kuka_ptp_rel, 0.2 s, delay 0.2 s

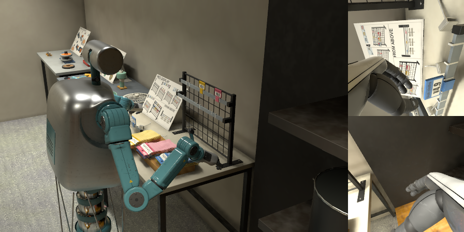R joints 5 27 17 130 44 -83 64, 455 -287 198, 26 70 -67, 81 -53 -25, 96, tips 15 -12 123, 21 106 124, 4 106 125. L joints 24 77 -44 104 0 -60 39, 468 592 129, 5 79 -61, -100 4 -3, 22, tips 15 -28 124, 21 -65 125, 4 -65 125. Torso joints 294. Base. Camera -351 -1527 1005, 43 82 -37, 89 -46 0

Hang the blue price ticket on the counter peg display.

R: PTP_REL {A1 -0.09, A2 -0.04, A3 0.01, A4 -0.09, A5 -0.01, A6 0.12, A7 -0.10}
L: PTP_REL {A1 0.11, A2 -1.67, A3 -1.16, A4 -2.00, A5 -1.80, A6 0.70, A7 0.98}
L: GRIP(22.1)
